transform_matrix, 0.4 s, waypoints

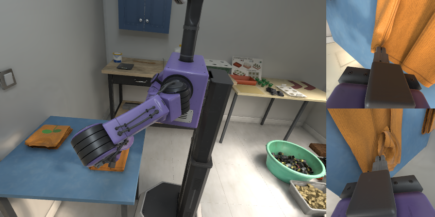R 362 -62 827, 63 10 -77, 76 11 64, 2. L 399 216 823, 59 9 -80, -79 -12 -60, 2. Base. Camera 59 788 1507, 8 -87 -49, -99 -14 9
right matrix: -0.151 0.760 0.632 0.362 0.989 0.115 0.098 -0.062 0.002 0.640 -0.769 0.827; gripper: 0.002
left matrix: 0.151 -0.791 0.593 0.399 -0.988 -0.121 0.091 0.216 0.000 -0.600 -0.800 0.823; gripper: 0.002
base: 0.000 0.000 0.000

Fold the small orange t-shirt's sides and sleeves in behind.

right matrix: -0.150 0.760 0.632 0.360 0.989 0.114 0.098 -0.062 0.002 0.640 -0.768 0.828; gripper: 0.005
left matrix: 0.152 -0.780 0.607 0.395 -0.988 -0.120 0.093 0.215 0.000 -0.614 -0.789 0.823; gripper: 0.005
